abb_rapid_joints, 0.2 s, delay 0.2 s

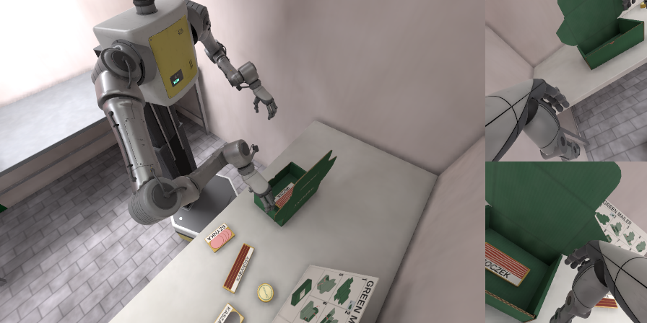R joints 45 50 -91 119 11 -88 122, 523 -207 934, 2 -1 -100, 89 -45 2, 97, tips 9 -5 134, 25 108 136, 7 108 135, -12 108 131. L joints -17 47 -32 139 6 -64 37, 371 273 961, 0 0 -100, -97 26 0, 69, tips 12 -8 134, 25 -93 135, 7 -94 136, -11 -94 131. Torso joints 921. Base. Camera 655 -650 1723, -27 58 -77, 93 37 -5
T_ROB_R: MoveAbsJ [44.8,50.3,-90.9,119.0,10.7,-87.7,121.7], vmax, fine, tool0;
T_ROB_R: g_MoveTo 96.7;
T_ROB_R: Set_thumb [9.5,-5.2,134.1];
T_ROB_R: Set_index [25.1,107.6,135.7];
T_ROB_R: Set_middle [6.8,107.9,135.2];
T_ROB_R: Set_ring [-11.5,107.9,131.1];
T_ROB_L: MoveAbsJ [-17.0,47.4,-31.7,138.8,6.4,-63.7,36.7], vmax, fine, tool0;
T_ROB_L: g_MoveTo 69.0;
T_ROB_L: Set_thumb [11.7,-8.3,133.7];
T_ROB_L: Set_index [24.6,-93.1,135.2];
T_ROB_L: Set_middle [6.6,-93.8,135.7];
T_ROB_L: Set_ring [-11.5,-94.3,131.2];
Set_torso [921.0];
Set_base [0.0,0.0,0.0];

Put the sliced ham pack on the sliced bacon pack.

T_ROB_R: MoveAbsJ [38.3,63.1,-93.1,126.6,3.0,-82.8,123.8], vmax, fine, tool0;
T_ROB_R: g_MoveTo 97.3;
T_ROB_R: Set_thumb [9.8,-5.0,134.1];
T_ROB_R: Set_index [25.1,107.5,135.7];
T_ROB_R: Set_middle [6.8,108.2,135.1];
T_ROB_R: Set_ring [-11.6,108.1,131.1];
T_ROB_L: MoveAbsJ [-17.0,47.4,-31.8,138.7,6.4,-63.6,36.7], vmax, fine, tool0;
T_ROB_L: g_MoveTo 69.4;
T_ROB_L: Set_thumb [11.7,-7.7,133.7];
T_ROB_L: Set_index [24.6,-92.5,134.9];
T_ROB_L: Set_middle [6.6,-93.9,135.7];
T_ROB_L: Set_ring [-11.5,-94.7,131.2];
Set_base [0.0,0.1,0.0];
